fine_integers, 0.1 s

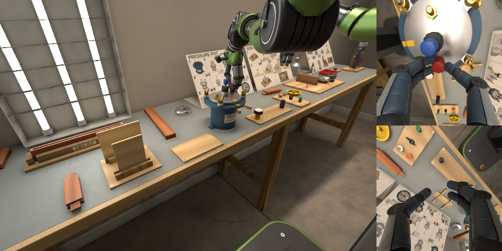R 463 -333 242, 0 0 -100, -74 67 0, 30, tips 0 -24 145, 12 23 147, -12 23 146. L 501 -45 175, -10 3 -99, 96 -25 -10, 17, tips 0 18 145, 12 -16 147, -12 -17 147. Base. Camera -44 535 428, 73 -46 -50, -55 -83 -4
46298,-33343,24193,-12773,28685,-13,2957,0,-2388,14542,1152,2266,14683,-1151,2293,14645,50117,-4517,17541,-24161,-18761,928,1716,0,1776,14513,1151,-1607,14670,-1152,-1693,14664,0,0,0

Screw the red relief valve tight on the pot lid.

46253,-33364,24212,-12772,28679,-19,3025,0,-2446,14576,1151,2255,14689,-1151,2320,14652,50159,-4518,17573,-24327,-18759,885,1859,0,1924,14513,1151,-1771,14672,-1152,-1857,14666,-6,-5,1
